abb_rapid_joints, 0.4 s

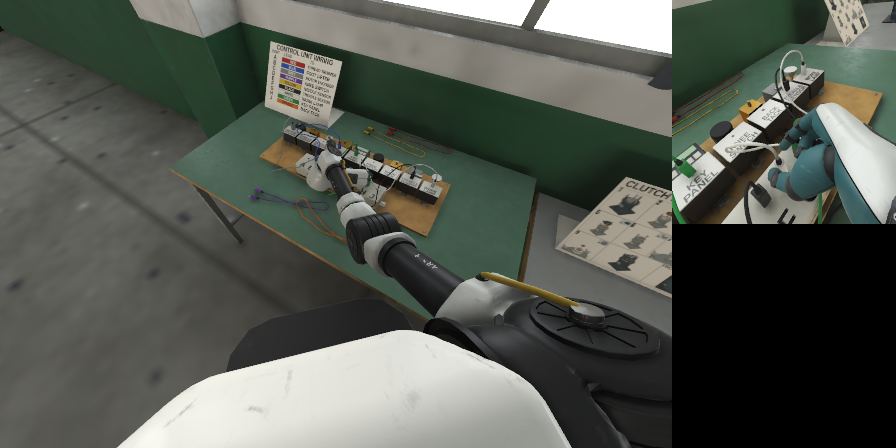R joints 45 -8 41 116 77 -35, 650 -239 104, 65 -33 -69, -41 -91 5, 13, tips 15 28 124, 15 68 125, 6 43 77, -10 40 66, -22 40 59. Torso joints 408. Base. Head -12 57. Camera 65 -17 736, 52 -11 -85, -21 -98 0
MoveAbsJ [45.0,-7.5,41.3,115.8,76.9,-35.3], vmax, fine, tool0;
g_MoveTo 13.1;
Set_thumb [14.9,27.7,124.0];
Set_index [14.8,68.2,125.1];
Set_middle [6.1,43.5,76.6];
Set_ring [-9.9,40.1,65.8];
Set_little [-21.6,39.8,58.7];
Set_torso [407.5];
Set_base [0.0,0.0,0.0];
Set_head [-12.3,57.4];

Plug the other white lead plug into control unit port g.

MoveAbsJ [45.1,-7.7,41.4,115.2,77.3,-35.6], vmax, fine, tool0;
g_MoveTo 7.5;
Set_thumb [14.9,32.4,124.0];
Set_index [15.0,62.0,125.2];
Set_middle [6.1,43.5,74.6];
Set_ring [-10.0,40.2,65.0];
Set_little [-21.6,38.8,59.7];
Set_base [-0.1,-0.1,0.0];
